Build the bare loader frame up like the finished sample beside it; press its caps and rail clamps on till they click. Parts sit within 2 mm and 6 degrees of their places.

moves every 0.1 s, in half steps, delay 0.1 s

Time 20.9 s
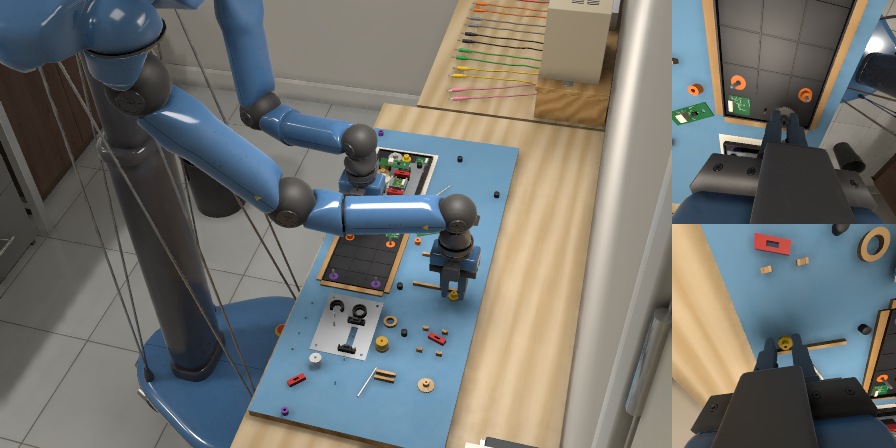C544 R539841543500600500405500531024e459774548 L493839600500600500405500530012e436795653

R500508500 L500508500
R500510500 L500508500
R500508500 L500508500
L500508500
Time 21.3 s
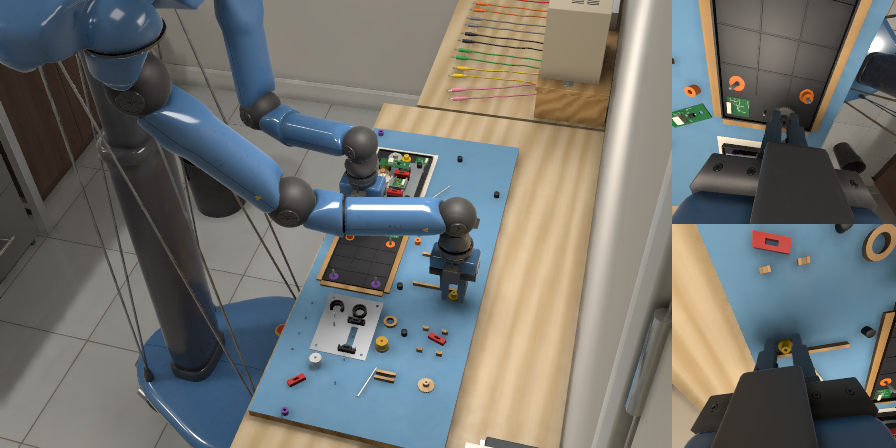C544 R539843544500600500405500531024e460774548 L494841600500600500405500530012e436795653

R500500500 L500508500
L500508500
L500506500
hold
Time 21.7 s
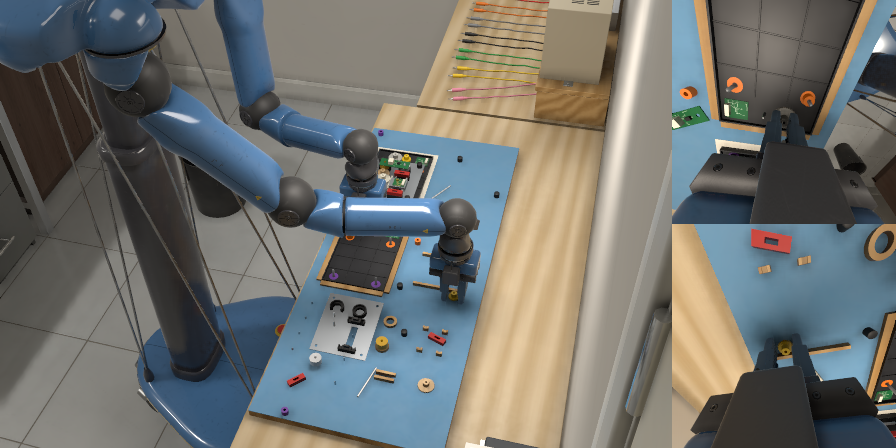C544 R539844544500600500405500531024e460774548 L494843600500600500405500530012e435795653

L499500499
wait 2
R500500500501500499483 L500500500500500500510
L500500500500500500506
hold
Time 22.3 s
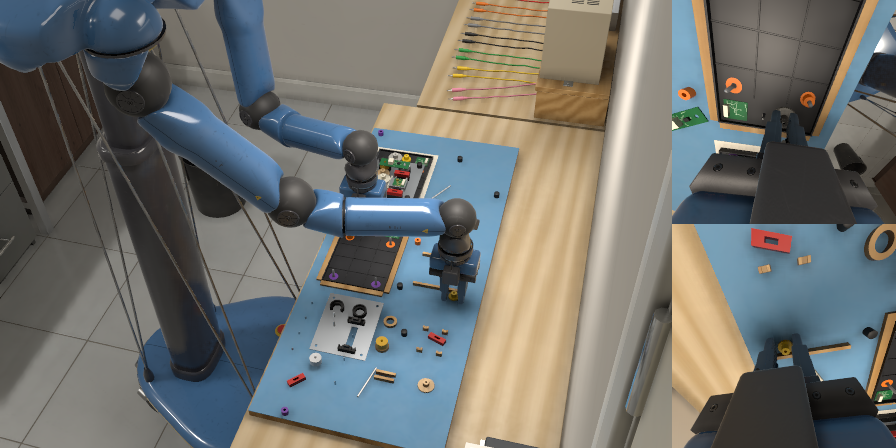C544 R539844544500600500405500530024e460774548 L494843600500600500405500530012e435795653

hold
hold
hold
R499496501500498500497 L500496500
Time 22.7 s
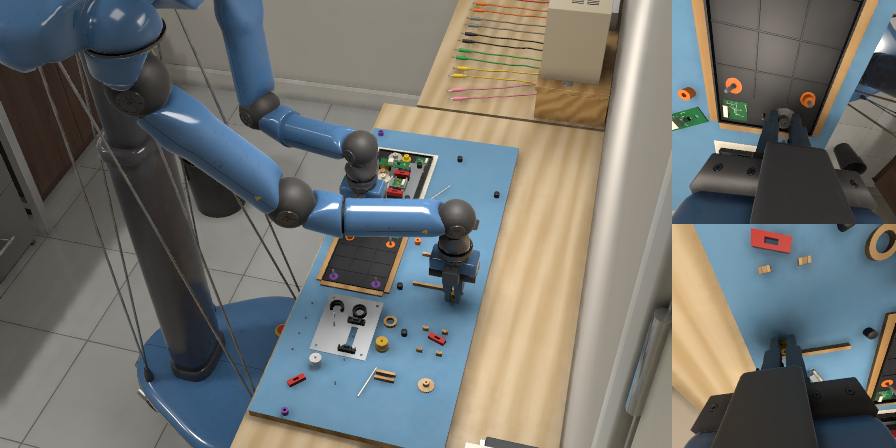C544 R539844544500600501405500531010e459774548 L494843600500600500405500530018e435795653

R499480501500494500497 L499480501499494499500
R493464507500488500497 L500462508499484499508
R475456534500476500500 L503450535500466500500
R455460562499466501500 L508448566501450501500
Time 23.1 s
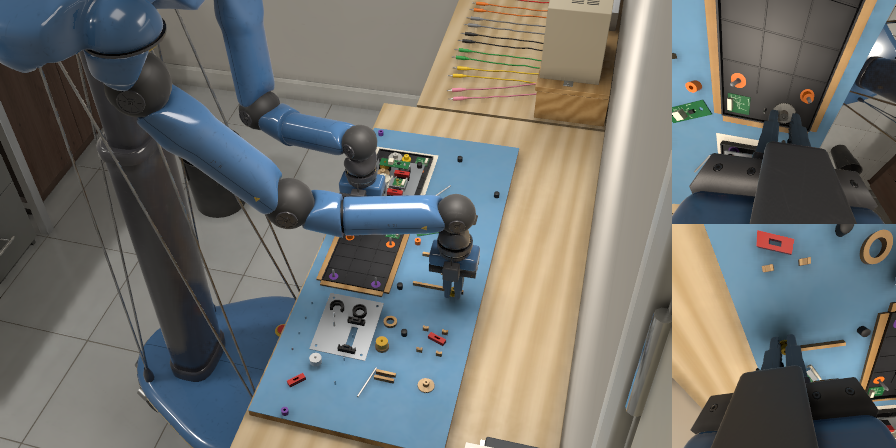C544 R538838545501600501403501523010e456777550 L494838601500600499402501521018e435795654

R439474580499466501500 L512466594501446501500
R432488592500468500500 L515486612500448500500
R430498596500466500500 L515496621500450500500
R430500596500464503500 L517498619503450500500
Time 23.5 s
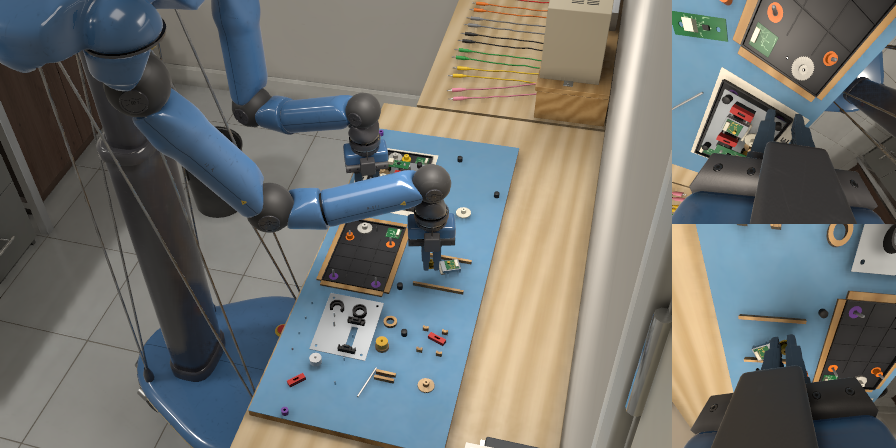C544 R524833563501600500400501498010e443785557 L497831623500600499402500481026e427795658

R430502596501466501500 L517500619503448500500
R432502595501468501500 L517502619503448500500
R434504589501470501500 L517500619503448500500
R441508581500472500500 L518500621501448499500
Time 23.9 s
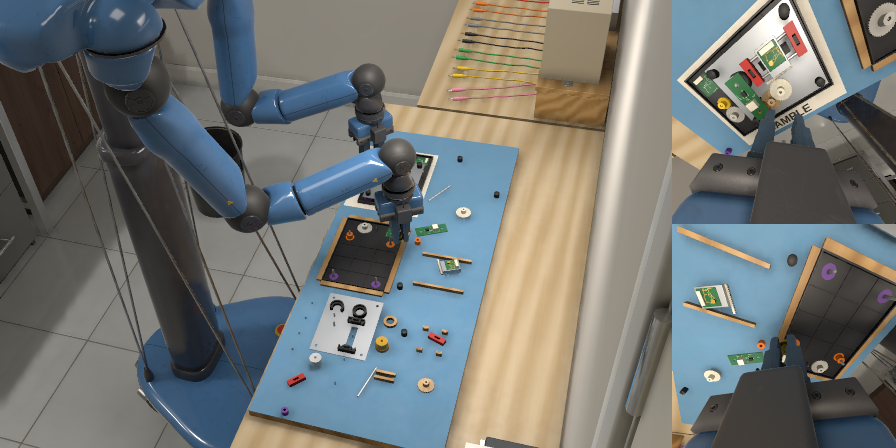C544 R511834582500600500403500475010e435788561 L500831646500600500414500449026e424795656

R458516559500474500500 L518502621501450499500
R475520534501476501500 L517504619501452501500
R490516515501486501500 L516514611501452501500
R499510504 L515524597503452500500
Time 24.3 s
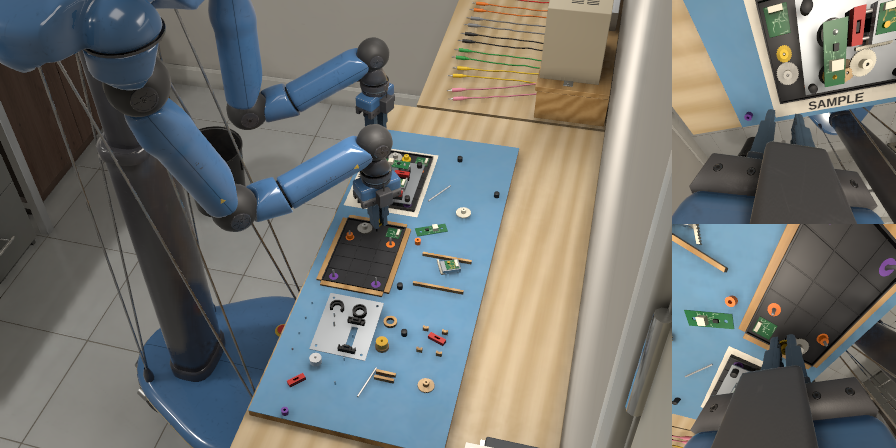C544 R501837595500600500411500455010e428790564 L504832675500600499444499417026e432795654

R500508500 L509532565503458500500
R499506499500500500500 L505532531503468500500
R499502499 L502522510501482501500
L500512503
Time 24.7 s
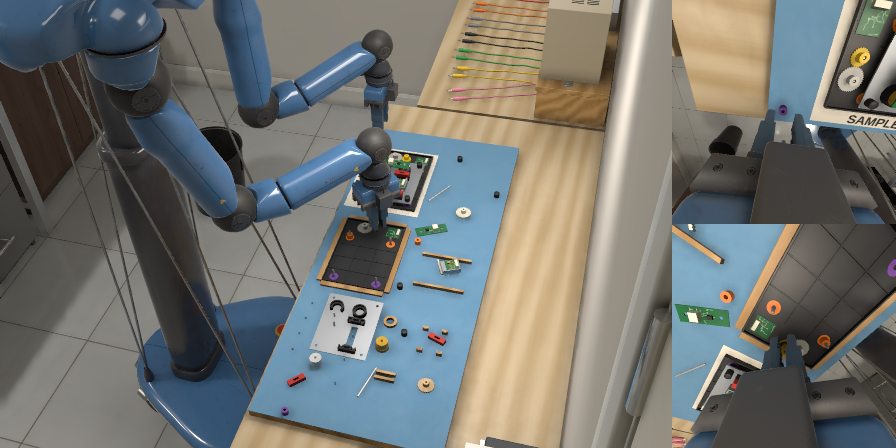C544 R501839596500600500411500454010e428790564 L506838687500600500468500405026e434795655

L500506500
L500506500
hold
hold
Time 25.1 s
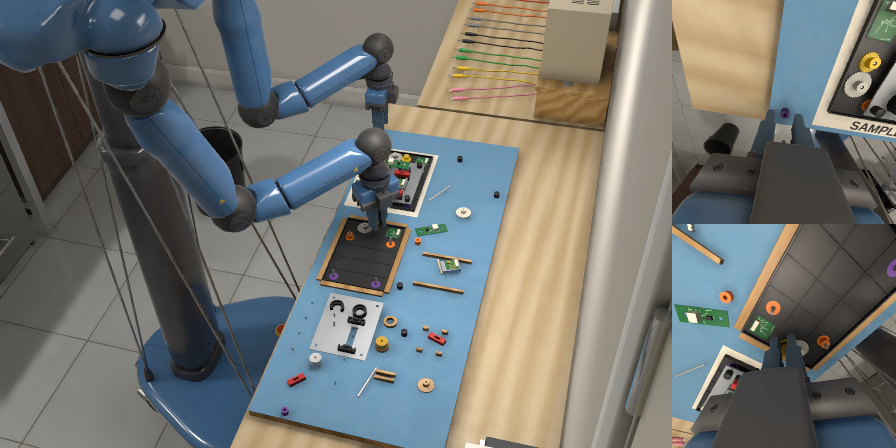C544 R501839596500600500411500454010e428790564 L506840687499600500470500405026e434795655

hold
R501500499 L499502499
R504500498 L498506496501500499500
R504502498 L500508497
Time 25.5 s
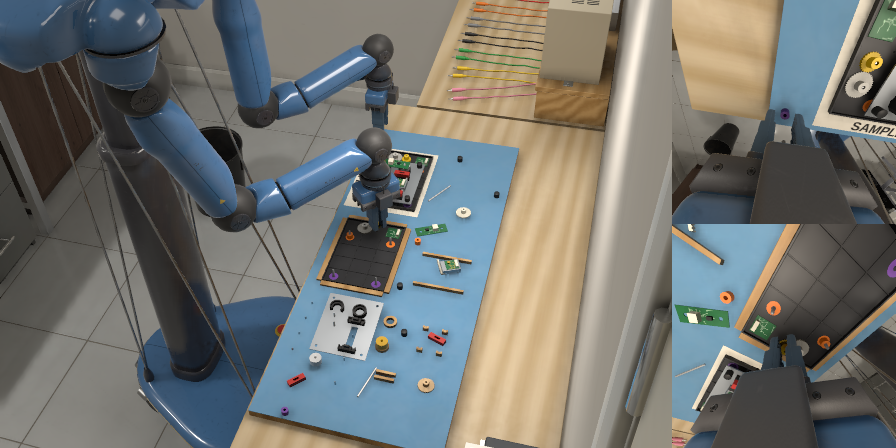C544 R501839595500600500411500454010e428790564 L506840687500600500470500405026e434795655

R501504499 L500508500
R500504500 L500508500
R500506500 L500508500
R500508500 L500508500
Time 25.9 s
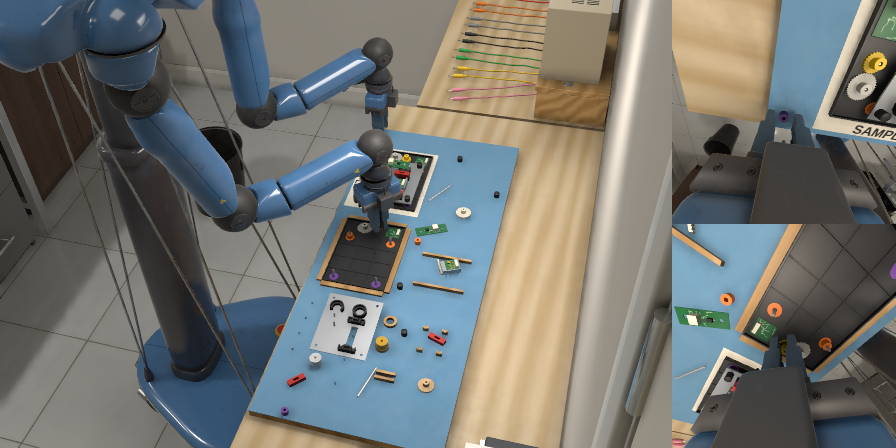C544 R501840595500600500411500454010e428790564 L506842687500600501470501405026e433795655

R500508500 L500508500
R500508500
R500508500 L500502500
R500508500
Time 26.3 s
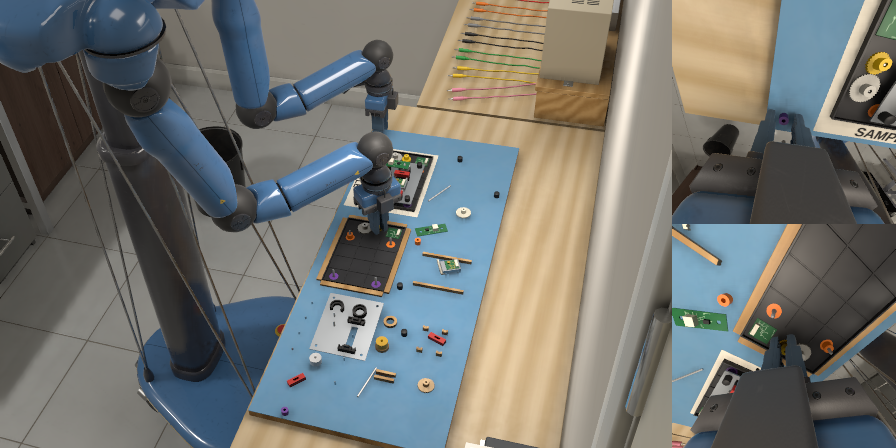C544 R501842595500600500411500454010e428790564 L506844687500600501470501405026e433795654

R500508500
hold
R499502499
hold
hold
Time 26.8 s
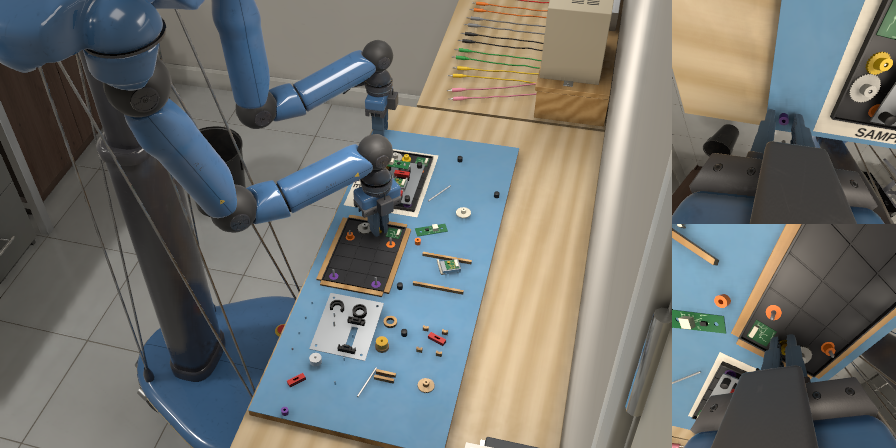C544 R501843595500600500411500454010e428790563 L506844687500600501470501405026e433795654

R500500500500500500510 L500498500500500500482
R500500500500500500507
hold
L500500500
hold
R500500500
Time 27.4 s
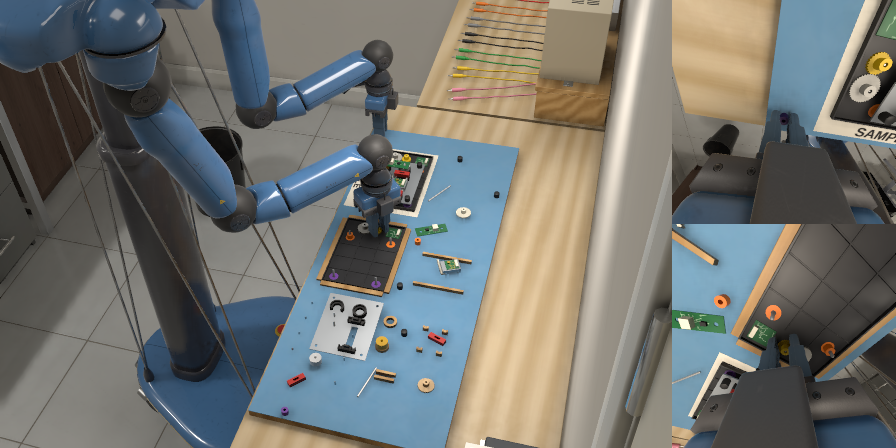C544 R501843595500600500411500454017e428790564 L506844687500600501470501405012e433795654

R500496500500498500500 L499496499
R498480496500496500500 L500476497
R494462486500492500509 L499454489
R479462452499486501500 L498440458
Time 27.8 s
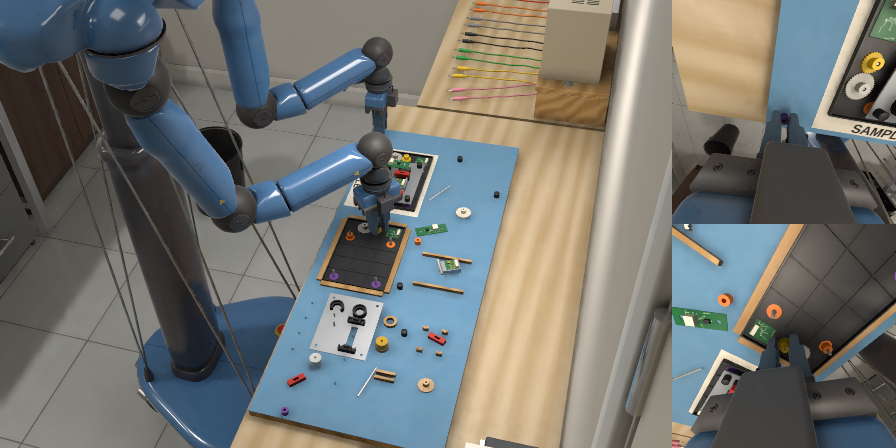C544 R501839594500600501413500451017e428791563 L506838686500600501470501405012e433795655

R465470416499482501500 L495438421
R456482393500480500500 L492458391
R451494387500480500500 L490484373
R450500385500480500500 L492496367497500500500
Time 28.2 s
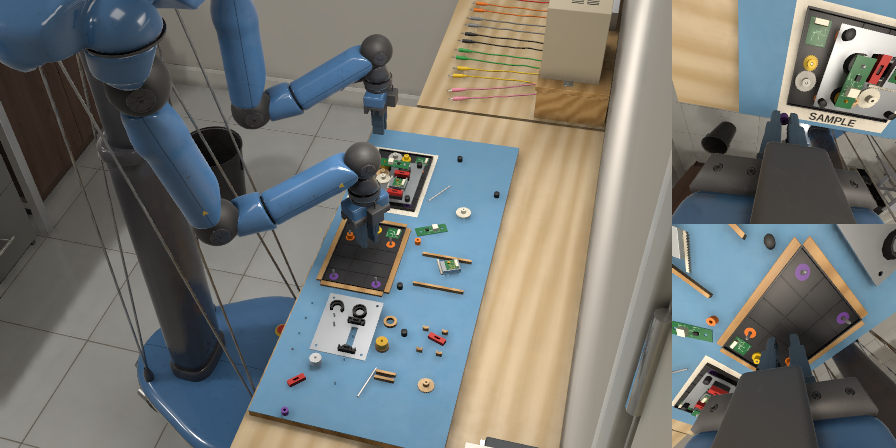C544 R493834576500600501420500440025e420793557 L505829667500600501470501405012e430795654

R452500385499480501500 L493500370
R452500385497480500500 L491502369
R452502385497480500500 L492502367
R451502384499478501500 L492502367
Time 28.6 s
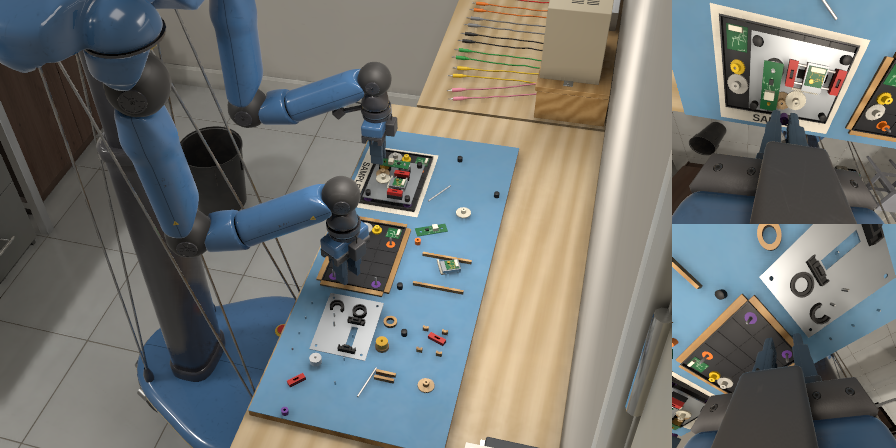C544 R481834547500600501431501427026e404795552 L503829635501600501470501405012e430795656

R451502381499478501500 L492502367
R452500382497480500500 L494502366
R451500384497480500500 L494500366
R451500384499480501500 L492500367
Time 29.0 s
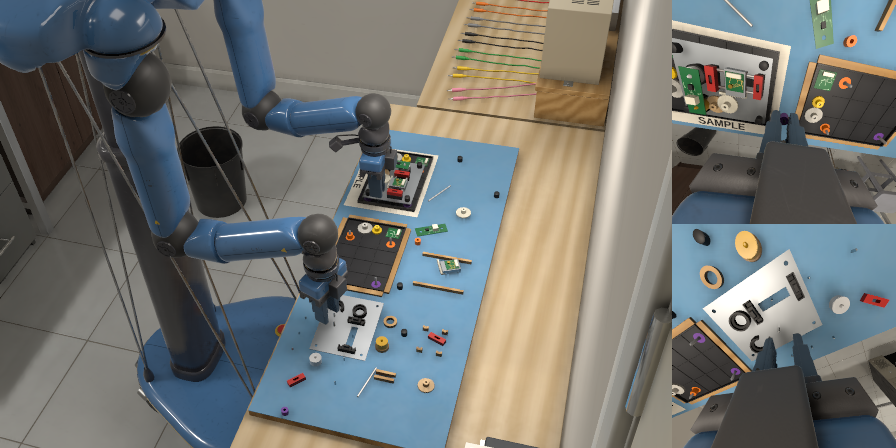C544 R470834522500600501444501417026e399795553 L501829605501600501470501405012e440795650

R451502384499480501500 L492500367
R452502382497478500500 L494500366
R452500382497480500500 L494502369
R454504386499482501500 L494506371
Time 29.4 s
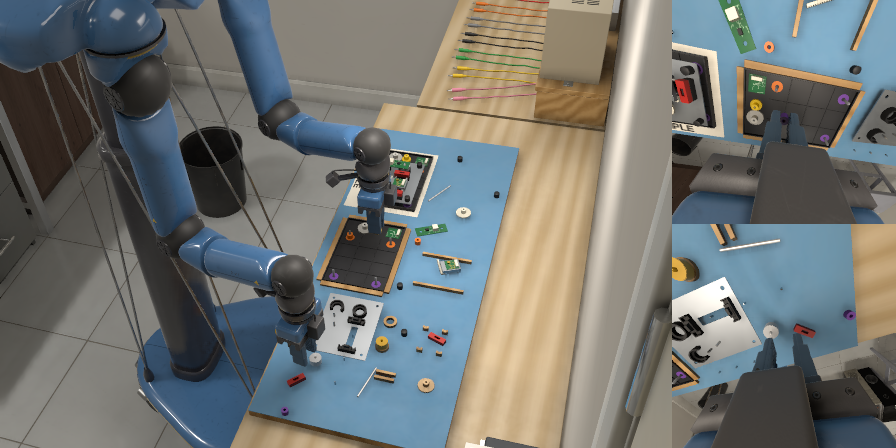C544 R461835500500600501456501410026e402795551 L500829580500600501470501405012e448793640

R457508395499484501500 L493512381
R469514421497484500500 L495522412
R480518450497486500500 L498530448
R489516477499492501500 L499524477
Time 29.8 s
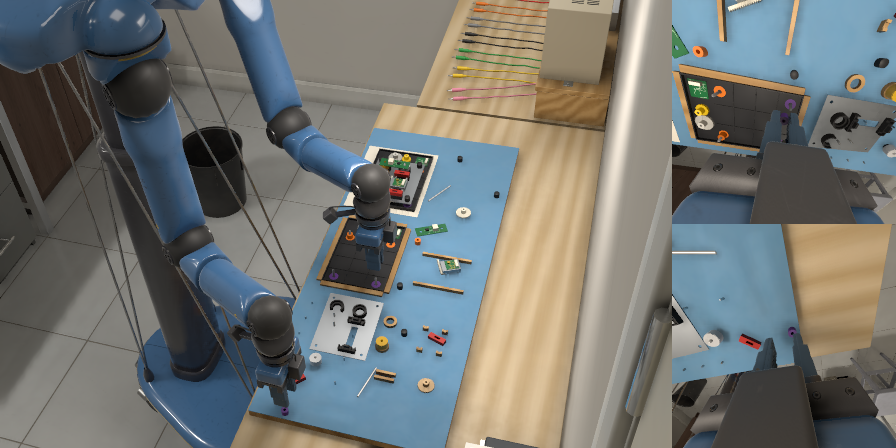C544 R453837480500600501468501405026e407795544 L499833558500600501470501405012e454787624

R498508493 L500514494
R500506500 L500508500
R500506500 L501506501
hold
